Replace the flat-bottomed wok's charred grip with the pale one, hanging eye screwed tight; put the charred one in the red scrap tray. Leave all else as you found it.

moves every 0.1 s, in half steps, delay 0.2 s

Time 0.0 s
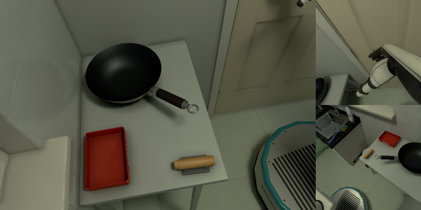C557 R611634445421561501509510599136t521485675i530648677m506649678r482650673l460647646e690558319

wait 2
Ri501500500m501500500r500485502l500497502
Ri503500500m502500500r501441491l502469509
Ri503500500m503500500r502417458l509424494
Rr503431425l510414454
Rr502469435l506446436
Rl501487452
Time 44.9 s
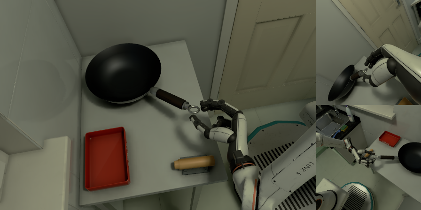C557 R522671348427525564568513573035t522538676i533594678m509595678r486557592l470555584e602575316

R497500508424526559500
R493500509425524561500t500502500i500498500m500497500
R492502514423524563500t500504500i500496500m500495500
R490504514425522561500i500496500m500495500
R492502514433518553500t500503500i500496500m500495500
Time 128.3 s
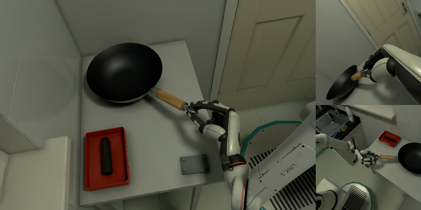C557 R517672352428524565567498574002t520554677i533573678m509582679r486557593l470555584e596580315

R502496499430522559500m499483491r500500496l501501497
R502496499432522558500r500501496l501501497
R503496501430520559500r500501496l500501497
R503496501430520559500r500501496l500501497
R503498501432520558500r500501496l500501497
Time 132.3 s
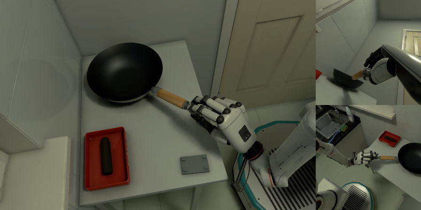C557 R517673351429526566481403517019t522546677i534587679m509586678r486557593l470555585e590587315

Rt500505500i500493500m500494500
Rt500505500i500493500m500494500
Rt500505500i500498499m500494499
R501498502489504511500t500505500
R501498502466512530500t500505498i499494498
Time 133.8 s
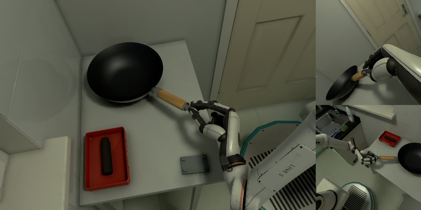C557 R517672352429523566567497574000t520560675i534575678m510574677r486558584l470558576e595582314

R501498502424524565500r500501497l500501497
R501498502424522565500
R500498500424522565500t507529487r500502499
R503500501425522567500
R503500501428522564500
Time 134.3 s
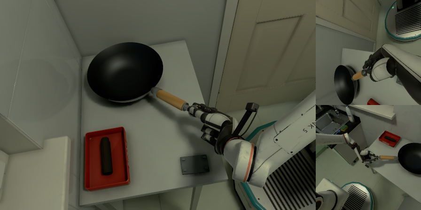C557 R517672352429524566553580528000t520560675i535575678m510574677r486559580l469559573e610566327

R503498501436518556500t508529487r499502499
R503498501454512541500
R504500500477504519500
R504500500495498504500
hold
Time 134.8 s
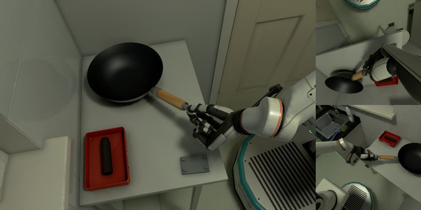C557 R517673352429525566506596471000t520560675i535575678m510574677r485561579l469559572e630557340

hold
R503498501499500503500t505517494i496489496m498491495
Rt500502500i500499500m500499500
R503498501500500504500t500499500i500501500m500501500
Rt500499500i501501500m501502500
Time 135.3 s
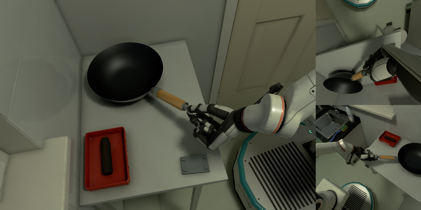C557 R517673352429526565506595469000t520560675i534575678m509574677r485561579l469559572e632556341

Rt501499499i500502499m500502499
R501498502505500496500t501498499i500502499m500503499
R504496499523494481500t501491500i501511500m500509500r500499502l500499502
R508496493542486463500t501482501i501514500m500514501r500500505l501497507
R510494488556480449500t501483502i499515500m499515501r500498506l501498505
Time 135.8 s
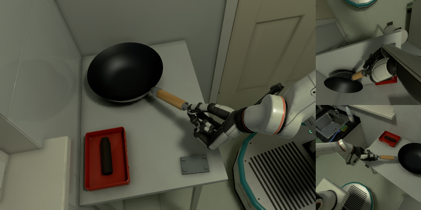C557 R517672352428525565508596473001t520556675i535579678m510578677r485561579l469559572e632556340

R512492487565478441500t500490501i498508500r501495506l502497505
R510494488570478437500r500497507l501498504
R508494488571480439500t500499500r500499507l501498504
R505496492573480438500
R504496494573478438500r500500503l501500502
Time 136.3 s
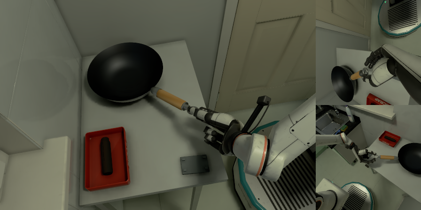C557 R520671349428526564556577531035t521539676i534595678m509594678r486557590l470555581e617562330

R501498497573478438500
R500498500573478438500l500501502
R496500501571476439500
R496502506570476441500
R493504509570476441500
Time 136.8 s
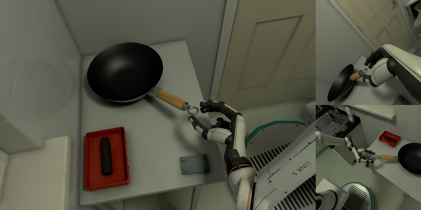C557 R521671347429527566568498574035t521538676i534595678m509594678r486557594l470555584e600577315

R491504510571476439500t500502500i500498500m500497500
R490504512571476439500t500504500i500496500m500495500
R488504513569474440500t500504500i500495500
R490504512561478447500t500504500i500495500m500495500
R493504511550482457500t500503500i500495500m500495500
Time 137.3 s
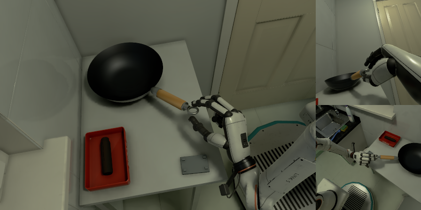C557 R518672349430526566525422557029t521541676i534592678m509591678r486557594l470555585e592588310

R497504508529488476500t500503500i500495500m500495500
Rt500503500i500495500m500495500
Rt500504500i500495500m500495500
R501498502500500500500t500504500i500495500m500495500
Rt500504500i500495500m500495500
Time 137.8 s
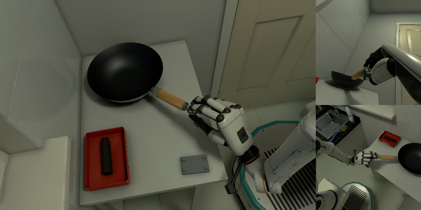C557 R517673351429525566496405532017t521546676i534584678m509583678r486557594l470555585e589589313

R501498502497502503500t500504500i500495500m500500499
R503498501480508520500t500504500i500494500m500501500
R501498502459514539500t500504500i500499500
R501498504443520552500t500504500
R503498503435524559500t500504500
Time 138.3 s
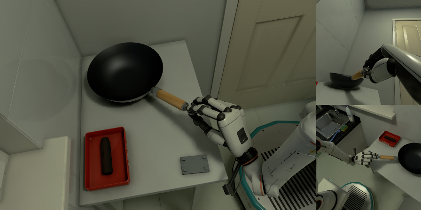C557 R517672351429525566508410542006t522552676i534577679m509581678r486557594l470555585e589589312

R503498501432524562500t500505499i499496499m500495498
R503498503432524562500t502518493i498489496m499488494r500501496l501501497
R503498503431524560500t504529487i496483493m498482491r500500496l501501496
R503498501431524560500t504530486i496485494m498482491r500500496
R503496501431524560500r500500496l501501496
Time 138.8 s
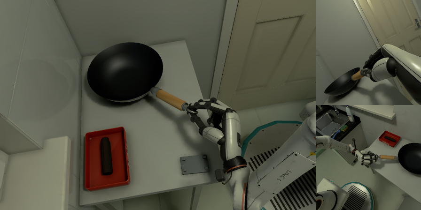C557 R517672352429523566559469575000t521559675i533572676m509579677r486557592l470556583e592586312

R503496501429522561500i497486494r500500496
R503496501429522561500t505526488r500501496l501501497
R502496499430520559500i497485493r500501496l500501497
R500496500431520560500
R503498501431520560500r500501496l500501497
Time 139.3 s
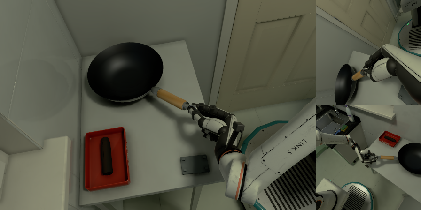C557 R517673352430523568567555550000t520561674i532572677m508578677r486558586l470557577e602573321

R502498499431518560500
R502498499432520562500r499501497l500501497
R503498501440516555500t505527487m500485492r499502498
R503498501451512544500
R504498500473506525500r500502499
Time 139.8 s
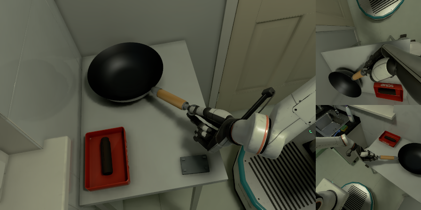C557 R516673352431524568522597488000t520561674i532572677m508578677r486559581l469559573e622560335

hold
R503500501500496500500t505528487
hold
R503500501503498501500
hold
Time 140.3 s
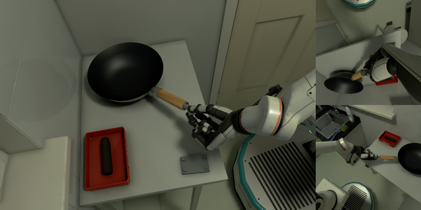C557 R516673352430526567506595470000t520561674i532572677m508578677r486561580l469559572e630557340

R503498501m499485493
Rt504522491i498489495m500489495
R503498501499500503500t501507497i500496498m500496498
R503498501498500505500t500499500i500501500m500501500
Rt500499500
Rt500499500i499502501m500502500
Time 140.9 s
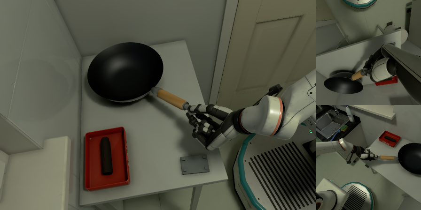C557 R517673352430526566506595470000t520561674i532572677m509578677r486561580l469559572e631557340

Rt500498500i500503500m500502499
R502498499505500496500t500494500i500508500m500506499r500499502l500499502
R505496496524492478500t501484501i501515500m500511500r500498506
R508496493545484460500t501482502i501517501m500513501r500498505l501497507
R511496489560480445500t501487502i501512501m501508501r500498510l501498505
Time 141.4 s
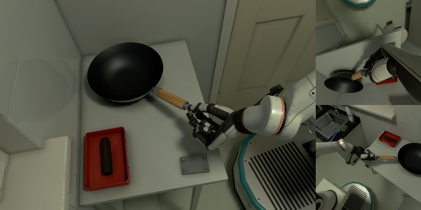C557 R517672352429525566506595471002t520556674i532576677m508582677r486560580l469559573e631557340

R510494488571476434500l501497505
R510494488574476431500i501502500r500499506l501498504
R509494490575476433500r500500503
R506496493577476432500l501500502
R505496496578476434500l500501502
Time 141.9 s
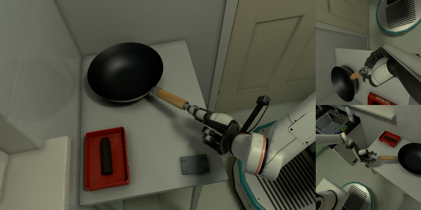C557 R520671349429526565555579529034t521538676i533594678m509594678r486557592l470555581e615564329

R502498499576476435500
R500500500576476435500l500501502
R497500503576476435500
R496502506576474435500
R493504509576472435500
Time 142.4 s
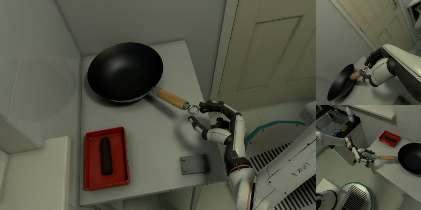C557 R521671347430527566567495574035t521538676i534594678m509594678r486557594l470555584e599579314

R491504510576472435500t500502500i500498500m500497500
R490504512574474436500t500505500i500496500m500495500
R490506514574474436500i500496500m500495500
R490506514567476440500t500504500i500496500m500495500
R492504512554480452500t500504500i500496500m500495500
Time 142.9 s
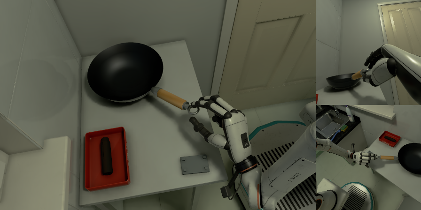C557 R518672349430526566519417553030t521540676i534592678m509591678r486557594l470556584e591588310

R497502508532488473500t500504500i500496500m500495500
Rt500504500i500496500m500495500
Rt500504500i500496500m500495500
Rt500504500i500495500m500495500
Rt500504500i500495500m500495500
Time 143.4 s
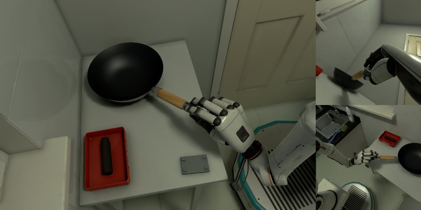C557 R516673351430525567480403515017t522547676i534586678m509584678r486557594l470556584e589587315

R501498502495500504500t500504500i500495500m500495500
R501498502478508521500t500504500i500495500m499500500
R501498504455516540500t500504500i500495500m500501500
R501498502440522557500t500499500i500495500
R501498504430526565500t501506498i499498499m500493497
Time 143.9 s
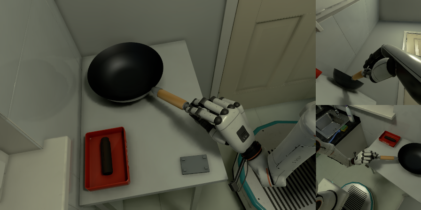C557 R516673351430525567487403523004t522553677i534578678m509578678r486557594l470556584e589588314

R501500504427526566500t502520493i497492496m499486494r500500496l500501497
R501500504427526566500t504533486i496488494m498481491l501500496
R503500503426528569500t505533485i496484493m498483491r500500496l501501496
R501500504425528567500t507529487i497482492r500500496l501501496
R501498502426526564500t507527488m499485492r500500496
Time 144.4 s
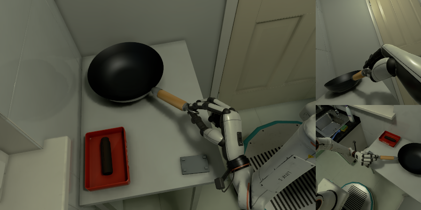C557 R517672352429524566547446570000t519560674i533576678m509575677r486557591l470556582e591588311

R501498502425524567500i496482492m499484492r500501496l500501497
R500498500425524567500r499501496l500501497
R500498500424522565500
R501498502426522564500t507527488r499501496l500501497
R503500501427522566500
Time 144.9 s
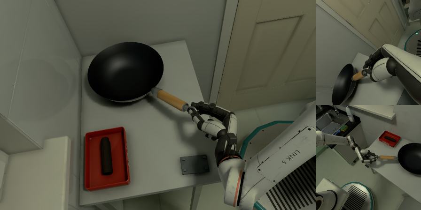C557 R517673352430523568571539559000t519561674i533576677m509574677r486558585l470558577e600575320

R503500501427522566500i497481492m499485492r500501497l500501497
R503498501429520566500r500502498
R501498502435518559500
R503498501446514548500
R504498500468508529500
